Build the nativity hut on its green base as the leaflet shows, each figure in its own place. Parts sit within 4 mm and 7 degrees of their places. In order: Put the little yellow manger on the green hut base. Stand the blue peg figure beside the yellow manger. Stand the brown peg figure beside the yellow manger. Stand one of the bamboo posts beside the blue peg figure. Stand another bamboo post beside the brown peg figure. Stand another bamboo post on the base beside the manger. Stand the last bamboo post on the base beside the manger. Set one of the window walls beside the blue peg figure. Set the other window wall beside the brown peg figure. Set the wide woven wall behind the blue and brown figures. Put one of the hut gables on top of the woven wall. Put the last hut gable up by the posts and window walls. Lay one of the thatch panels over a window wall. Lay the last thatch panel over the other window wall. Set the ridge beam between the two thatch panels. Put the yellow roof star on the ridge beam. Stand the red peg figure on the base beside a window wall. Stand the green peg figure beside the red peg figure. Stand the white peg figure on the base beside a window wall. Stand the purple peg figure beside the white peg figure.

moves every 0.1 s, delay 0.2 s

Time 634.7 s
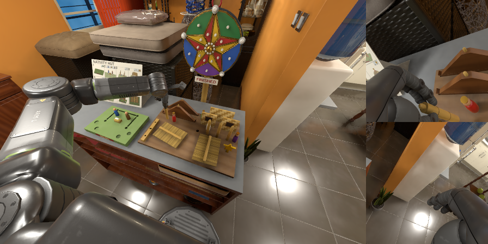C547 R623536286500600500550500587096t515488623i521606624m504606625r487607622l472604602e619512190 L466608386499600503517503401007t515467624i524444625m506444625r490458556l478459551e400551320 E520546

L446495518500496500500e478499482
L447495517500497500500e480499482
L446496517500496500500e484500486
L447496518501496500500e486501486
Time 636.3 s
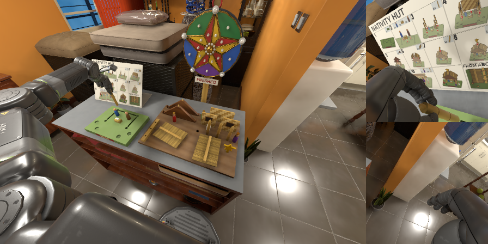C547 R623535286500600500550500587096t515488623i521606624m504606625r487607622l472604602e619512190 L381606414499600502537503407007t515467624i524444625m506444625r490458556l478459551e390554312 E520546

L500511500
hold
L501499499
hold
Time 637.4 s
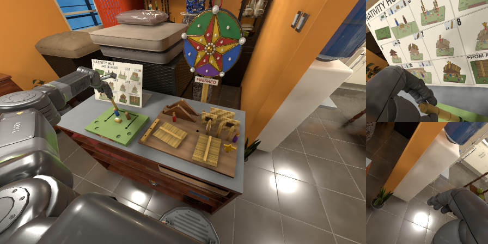C547 R623535286500600500550500587096t515488623i521606624m504606625r487607622l472604602e619512190 L379614415499600503537503407007t515467624i524445625m506444625r490457556l478459551e392555313 E520546

hold
L501499499
L502500499
L502501499499499501500
L502502500
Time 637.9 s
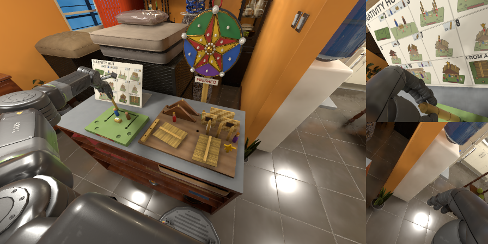C547 R623535286500600500550500587096t515488623i521606624m504606625r487607622l472604602e619512190 L380614415499600503537503407007t515467624i524445625m506444625r490457556l478459551e391555313 E520546

L502502500499500501500
hold
L501501500
L500501500
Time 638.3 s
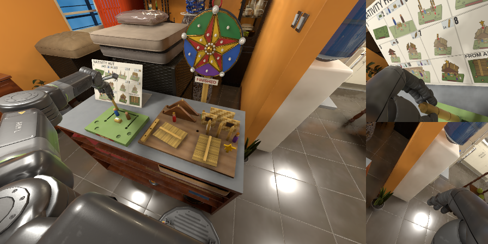C547 R623535286500600500550500587096t515488623i521606624m504606625r487607622l472604602e619512190 L380615415497600501538502407007t515467624i524445625m506444625r490457556l478459551e392556314 E520546

L500501500
L500501500
L500501500
L501501500
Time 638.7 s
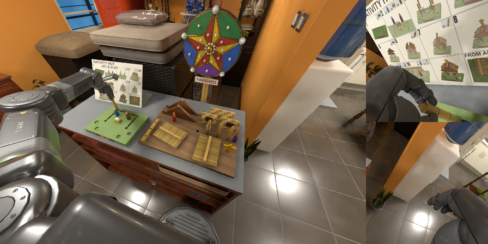C547 R623535286500600500550500587096t515488623i521606624m504606625r487607622l472604602e619512190 L380616415497600501537502407007t515467624i524445625m506444625r490457556l478459551e393556314 E520546

L501502499
L501503499
L500504499
L500504500
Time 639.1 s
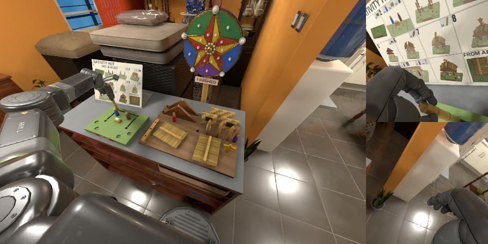C547 R623535286500600500550500587096t515488623i521606624m504606625r487607622l472604602e619512190 L380618415497600501537502407007t515467624i524445625m506444625r490457556l478459551e393556314 E520546

L500504500
L501503500
L501503499
L501502499
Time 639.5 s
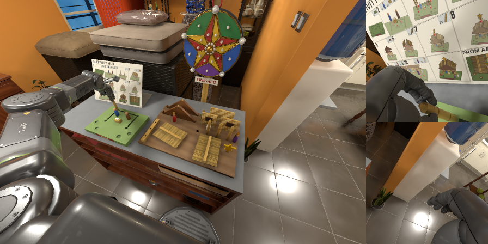C547 R623535286500600500550500587096t515488623i521606624m504606625r487607622l472604602e619512190 L380620415497600501537502407007t515467624i524445625m506444625r490457556l478459551e393557314 E520546

L500502499
hold
hold
Lt501488496i499506498m499506497
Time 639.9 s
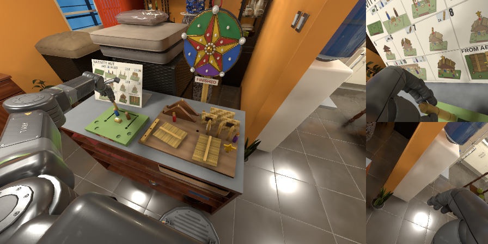C547 R623535286500600500550500587096t515488623i521606624m504606625r487607622l472604602e619512190 L380621415497600502537502407007t515467624i524445625m506444625r490457556l478459551e393558314 E520546

L501499500t500495499i500502499m500502499
Lt500501500i500499500m500499500
Lt500501500
Lt500502500i499498500m500498500
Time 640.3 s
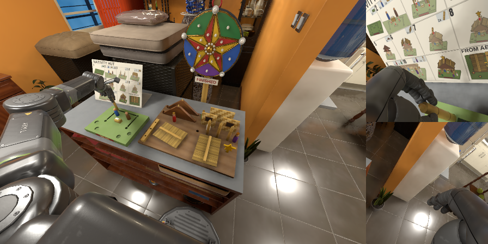C547 R623535286500600500550500587096t515488623i521606624m504606625r487607622l472604602e619512190 L380621415497600501537502407009t515468624i524444625m506443625r490457556l478459551e393558315 E520546

Lt500502500i500498500m500498500
Lt500505500i500494500m500494500r500500501l500500501
Lt500509500i500488500m500488500r500501502l500501503
Lt500507500r500502506
Lt501503500r500501504l501502505
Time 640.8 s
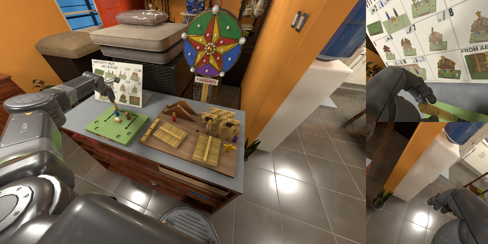C547 R623535286500600500550500587096t515488623i521606624m504606625r487607622l472604602e619512190 L380621415497600501537502407023t514474624i524436625m506436625r490458557l478459552e393558314 E520546

Ll501500503
Lr500500502l500500503
L500498499l500500502
L500491499r500500502
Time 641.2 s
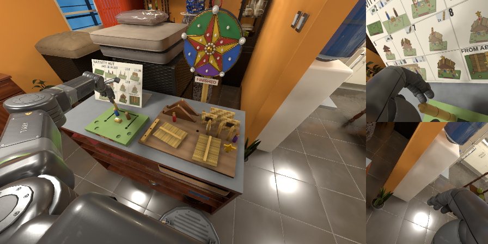C547 R623535286500600500550500587096t515488623i521606624m504606625r487607622l472604602e619512190 L380621415497600501537502407032t515477624i524430625m506430625r490459562l478460556e393558315 E520546

L501482499r500500502l501500502
L507470498r500500502
L516462495500501500500
L532469489500502500500r500501501l500501501
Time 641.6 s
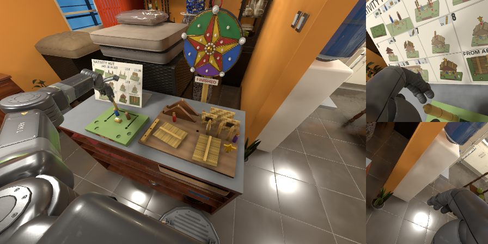C547 R623535286500600500550500587096t515488623i521606624m504606625r487607622l472604602e619512190 L381615415497600501537502407032t515477624i524430625m506430625r490459564l479460559e392555313 E520546

L545485483500502500500r500501501e487490487
L554496481500503500500e491493491
L556499481499503500500
L555499481499503499500
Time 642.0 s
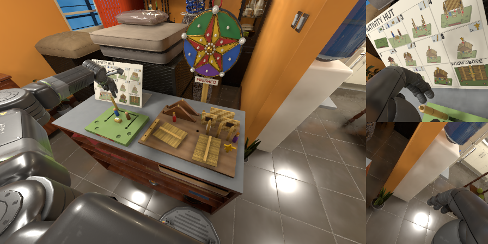C547 R623535286500600500550500587096t515488623i521606624m504606625r487607622l472604602e619512190 L397607409497600502535503406032t515477624i524430625m506430625r490460566l478461560e387551309 E520546

L556499481499503499500
L555499481499503499500
L555499481499504499500
L555498481e509496509
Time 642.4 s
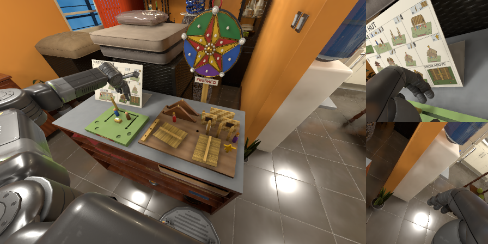C547 R623536286500600500550500587096t515488623i521606624m504606625r487607622l472604602e619512190 L419607401498600501531502405032t515477624i524430625m506430625r490460566l478461560e387551309 E520546

L555498481500503500500e513494513
L555498482500503500500
L555499481499504500500
L555498481499504499500
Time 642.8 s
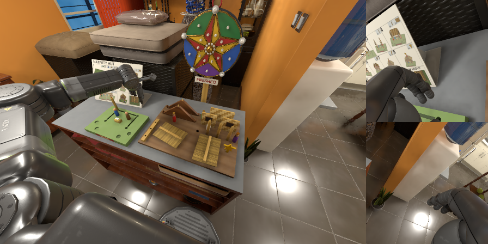C547 R623535286500600500550500587096t515488623i521606624m504606625r487607622l472604602e619512190 L442605393498600502527502404032t515477624i524430625m506430625r490460566l478461560e392549314 E520546

L555499481499503499500
L554499482500503500500
L554499482500503500500e530498519
L554499481499503499500e532497518
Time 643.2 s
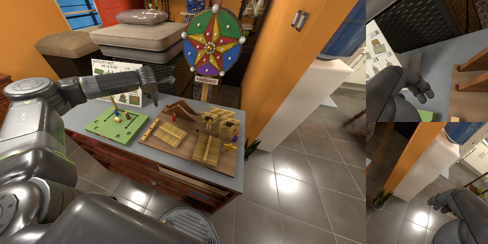C547 R623534286500600500550500587096t515488623i521606624m504606625r487607622l472604602e619512190 L464605386498600501522502402032t515477624i524430625m506430625r490460566l478461560e402549321 E520546

L554499480499503499500e536498518
L554499480500503500500e538500517
L554500481500503500500e542500516
L554498482500503499500e542498513
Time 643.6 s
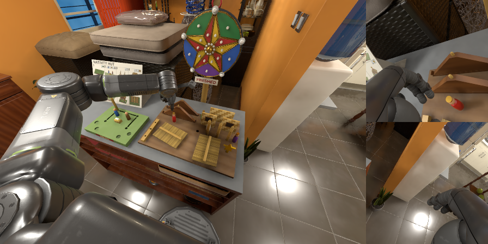C547 R623535286500600500550500587096t515488623i521606624m504606625r487607622l472604602e619512190 L487606378499600501518501402032t515477624i524430625m506430625r490460566l478461560e416549329 E520546

L553498481499503499500e543499511
L553498481500503500500e546500509
L554499481500504500500e548502507
L554497481500504499500e547500503
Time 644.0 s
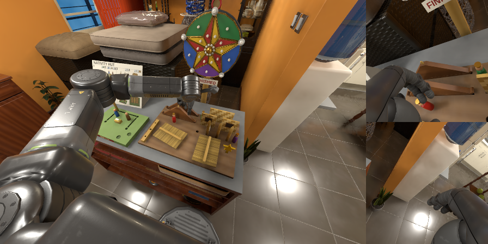C547 R623536286500600500550500587096t515488623i521606624m504606625r487607622l472604602e619512190 L509606370499600500514500401032t515477624i524430625m506430625r490460566l478461560e434550334 E520546

L553499481499503499500e548501500
L552498481500503499500e550501498
L552500481500503500500e549503495
L552498481500503500500e551502491
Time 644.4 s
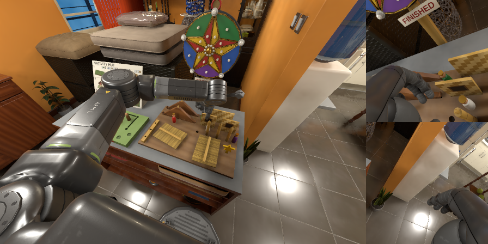C547 R623536286500600500550500587096t515488623i521606624m504606625r487607622l472604602e618512190 L531606363500600500509500400032t515477624i524430625m506430625r490460566l478461560e454550334 E520546

L553496481500503499500e549500487
L549503481500503499500e546504485
L543507484e541511484
L526512490e526518488
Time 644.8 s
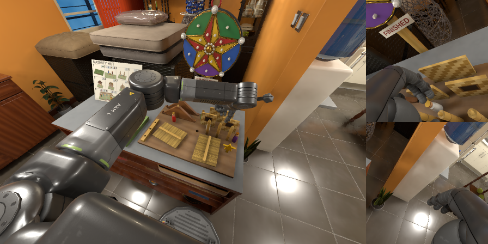C547 R623535286500600500550500587096t515488623i521606624m504606625r487607622l472604602e618512190 L553605355500600499505500400032t515477624i524430625m506430625r490460566l478461560e474551329 E520546

L510516496500501499500e512519494
L499512500
hold
hold
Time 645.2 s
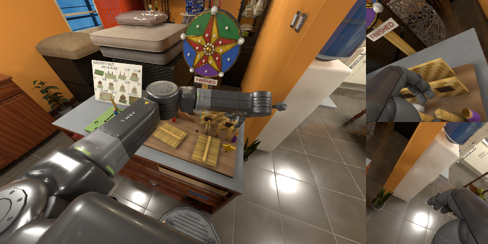C547 R623536286500600500550500587096t515488623i521606624m504606625r487607622l472604602e618512190 L560611353500600499503499400032t515477624i524430625m506430625r490460566l478461560e481557326 E520546

hold
hold
hold
hold
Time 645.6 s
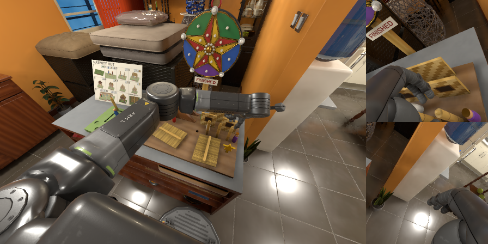C547 R623536286500600500550500587096t515488623i521606624m504606625r487607622l472604602e618512190 L560611353500600500503499400032t515477624i524430625m506430625r490460566l478461560e481557327 E520546

L497499500
L496499500
hold
hold
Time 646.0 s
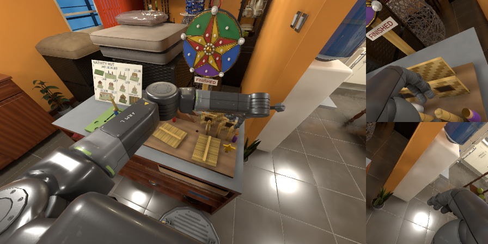C547 R623536286500600500550500587096t515488623i521606624m504606625r487607622l472604602e618512190 L560611353501600500503500400032t515477624i524430625m506430625r490460566l478461560e480557327 E520546

hold
L500505498502500500500
L501511497503500500500
L501519497e506516496
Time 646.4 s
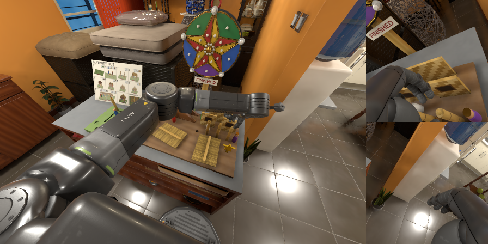C547 R623536286500600500550500587096t515488623i521606624m504606625r487607622l472604602e618512190 L560612353501600500504500400032t515477624i524430625m506430625r490460566l478461560e480557327 E520546

L500522499502500500500e503521496
L499521500e503520496
L498515500
L498507500500500500500
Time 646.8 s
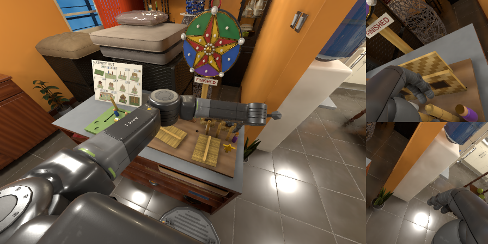C547 R623536286500600500550500587096t515488623i521606624m504606625r487607622l472604602e618512190 L560620352500600503503503400032t515477624i524430625m506430625r490460566l478461560e481564325 E520546

hold
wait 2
Lt500495500i500505500m500505500
hold
Lt500495500i500505500m500505500
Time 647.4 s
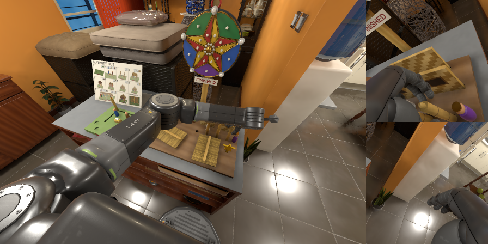C547 R623536286500600500550500587096t515488623i521606624m504606625r487607622l472604602e618512190 L560623352500600503503503400032t515477624i524430625m506430625r490460566l478461560e481566325 E520546

Lt500496500i500505500m500505500
Lt500496500i500505500m500505500
Lt500496500i500505500m500505500
Lt500496500i500505500m500505500
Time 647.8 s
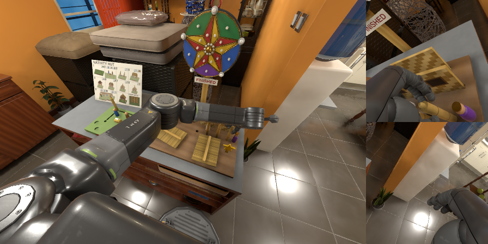C547 R623536286500600500550500587096t515488623i521606624m504606625r487607622l472604602e618512190 L560623352500600503503503400018t515470624i524437625m506437625r490460566l478461560e481566325 E520546

Lt499496500i500505500m500505500
Lt499498500i500506500m500506500
Lt500497499i499502499m500502499
Lt501490497i499503498m500503497r500500498l501499498
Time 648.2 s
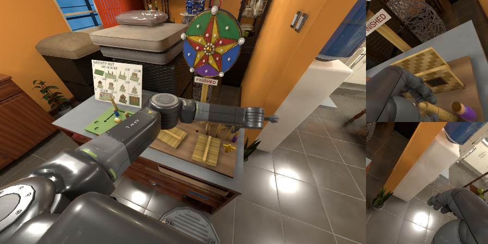C547 R623536286500600500550500587096t515488623i521606624m504606625r487607622l472604602e618512190 L560622352500600503503503400010t515468625i524443626m506442626r490460566l478461560e481566325 E520546

Lt502483494i498505497m499505496r500500497
L499496500t502483494i498507497m499507496r500500497l501500497
L499489500m500508497r500500497l501500497
L499478499i499508497m500508497r500500497
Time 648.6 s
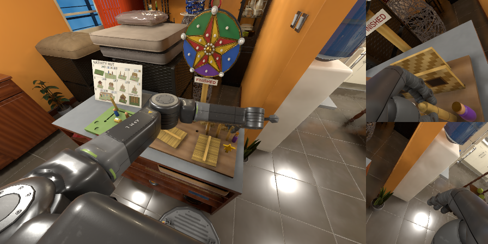C547 R623536286500600500550500587096t515488623i521606624m504606625r487607622l472604602e618512190 L560623352500600503503503400008t515465624i524443625m506443625r490460564l479461558e481566325 E520546

L499468499r500500497l500500498
L498458500r500499497l500500498
L496450501e497471504
L490445502r500499497l500499498
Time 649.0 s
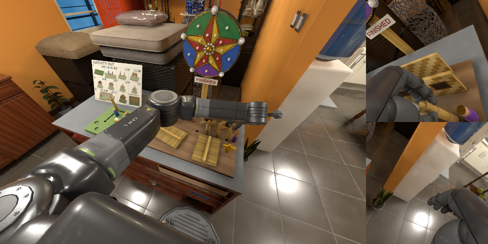C547 R623536286500600500550500587096t515488623i521606624m504606625r487607622l472604602e618512190 L560613352500600503503503400007t516465624i524443625m506443625r490460560l479461555e481560326 E520546

L483445505
L473451508
L464459511t501486495r500499499l500499498
L455471514
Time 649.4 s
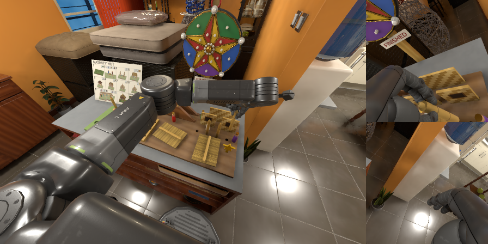C547 R623536286500600500550500587096t515488623i521606624m504606625r487607622l472604602e618512190 L556591354500600503503503400007t516465624i524443625m506443625r490459557l478460553e475549329 E520546

L450483516e453493511
L447495517r499498499l500499500e450497509
L446502518e449501506
L446508517
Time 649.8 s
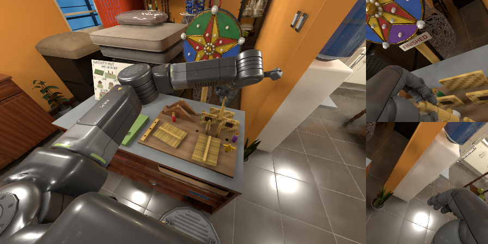C547 R623535286500600500550500587096t515488623i521606624m504606625r487607622l472604602e618512190 L538581359500600503503503400007t516465624i524443625m506443625r490458556l478459551e456545334 E520546

L447511517
L447512517
L447511517
L446512517e451506490
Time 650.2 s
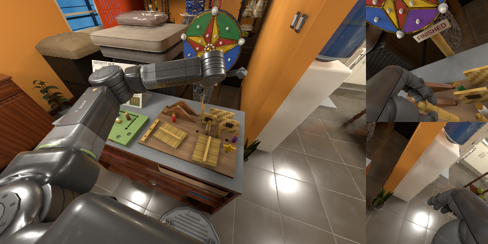C547 R623536286500600500550500587096t515488623i521606624m504606625r487607622l472604602e618512190 L516585367500600503503503400007t516465624i524443625m506443625r489457556l478458551e435550334 E520546

L446512517e452505487
L446512517e456505485
L446512517e456506482
L447512517e461506481
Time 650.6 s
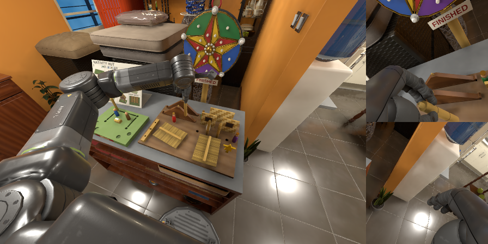C547 R623536286500600500550500587096t515488623i521606624m504606625r487607622l472604602e619512190 L494590374500600503503503400007t516465624i524443625m506443625r489457556l478458551e415552329 E520546

L447511517e463506479
L447511517e465504478
L447512517e467502477
L448512517
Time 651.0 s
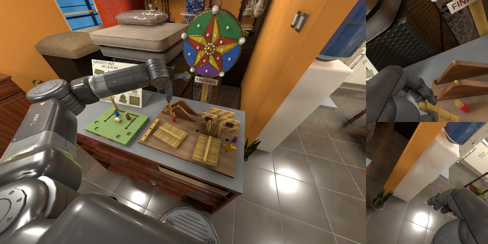C547 R623536286500600500550500587096t515488623i521606624m504606625r487607622l472604602e619512190 L473595381500600503503503400007t516465624i524443625m506443625r489457556l478458551e400554320 E520546

L447512518
L448513517
L448512517
L448511517
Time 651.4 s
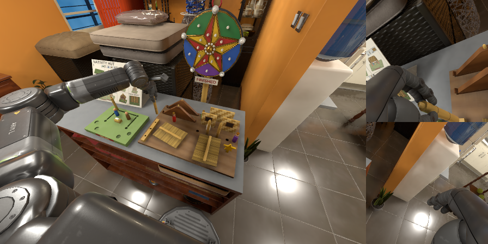C547 R623535286500600500550500587096t515488623i521606624m504606625r487607622l472604602e619512190 L451600388500600503503503400007t516465624i524443625m506443625r489457556l478458551e389555311 E520546

L448512517
L450514517
L453517516e492499490
L465519512
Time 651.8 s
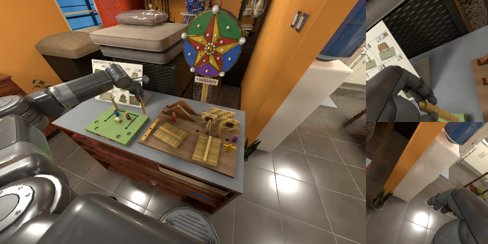C547 R623535286500600500550500587096t515488623i521606624m504606625r487607622l472604602e619512190 L430606395500600503503503400007t516465624i524443625m506443625r489457556l478458551e384556305 E520546

L482519506
L496515501501500501500
L501507500
hold
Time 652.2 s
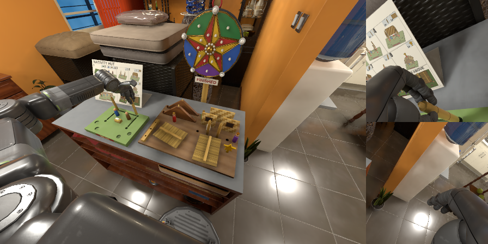C547 R623535286500600500550500587096t515488623i521606624m504606625r487607622l472604602e619512190 L418614399500600503503503400007t516465624i524443625m506443625r489457556l478458551e383557304 E520546

hold
hold
Lt500486496m500508496
hold
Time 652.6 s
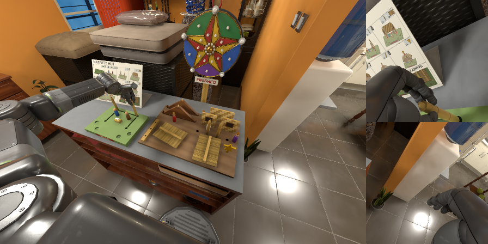C547 R623535286500600500550500587096t515488623i521606624m504606625r487607622l472604602e619512190 L418615399500600504503504400007t516465624i524443625m506443625r489457556l478458551e383557304 E520546

L501499500
L502499500
hold
hold
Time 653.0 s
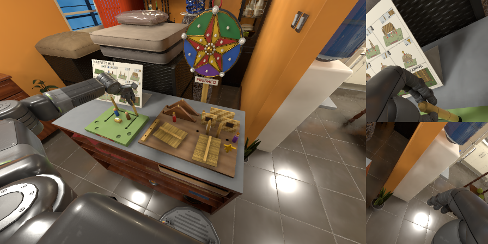C547 R623535286500600500550500587096t515488623i521606624m504606625r487607622l472604602e619512190 L418615399500600504503504400007t515465624i524444625m506443625r489457556l478458551e383557304 E520546

hold
L502500499499500500500
L503502499498500501500
L503503499
L502502500
L501501500
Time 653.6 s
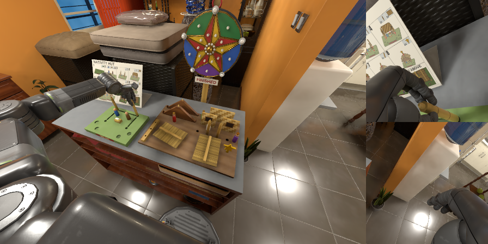C547 R623535286500600500550500587096t515488623i521606624m504606625r487607622l472604602e619512190 L419616399499600502503502400007t515465624i524444625m507443625r489457556l478458551e384557305 E520546

L500501500
L499502500
hold
L500502500
